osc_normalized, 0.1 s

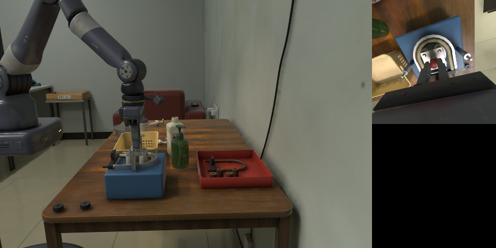R 513 -158 151, 0 0 -100, -1 -100 0, 20. Base. Camera 650 -1049 414, 2 97 -23, 100 -3 -2

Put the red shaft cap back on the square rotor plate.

[0.000, 0.002, -0.019, 0.000, 0.000, 0.000, 1.00, 0.000, 0.000, 0.000]
